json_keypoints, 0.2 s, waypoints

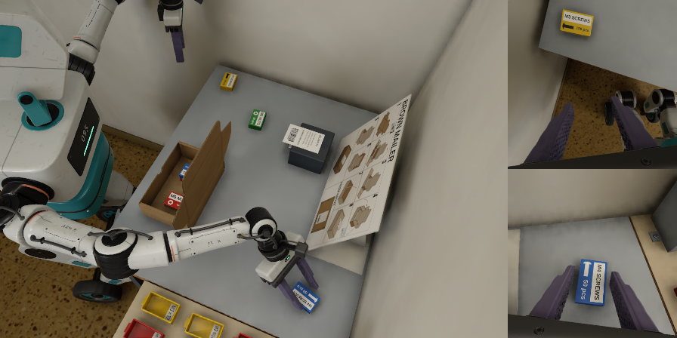R 746 -357 37, 48 -38 -79, -62 -79 0, 56. L 348 372 162, 0 -5 -100, 11 -99 5, 58. Base. Camera 598 -591 1010, 0 52 -85, 100 3 3
{"right": {"points": [688.5, -311.2, 131.3, 769.9, -327.2, 36.7, 723.1, -386.6, 36.8]}, "left": {"points": [347.9, 378.1, 281.5, 352.7, 333.1, 163.7, 344.3, 411.0, 159.7]}, "base": [0.0, 0.0, 0.000]}

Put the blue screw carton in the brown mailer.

{"right": {"points": [688.4, -311.5, 116.7, 769.5, -327.7, 22.2, 723.9, -386.2, 22.2]}, "left": {"points": [347.9, 378.1, 281.7, 352.7, 333.1, 163.8, 344.3, 410.9, 159.8]}}
